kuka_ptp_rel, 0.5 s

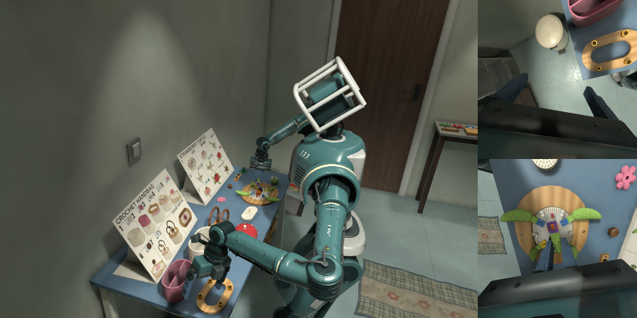R joints 80 97 -110 121 -107 61 -60, 289 -433 99, 6 1 -100, 100 -4 6, 16. L joints 31 79 -37 115 -116 80 -15, 426 417 189, 28 13 -95, -70 -65 -30, 110. Torso joints 420. Base. Camera 256 1146 1003, 8 -89 -45, -100 -10 2

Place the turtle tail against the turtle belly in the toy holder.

R: PTP_REL {A1 -1.85, A2 1.72, A3 -3.52, A4 -12.56, A5 5.79, A6 -4.82, A7 -4.78}
R: GRIP(0.0)
L: PTP_REL {A1 0.28, A2 0.09, A3 0.20, A4 0.08, A5 0.33, A6 0.37, A7 -0.11}
SET_torso({t1 -3.0})
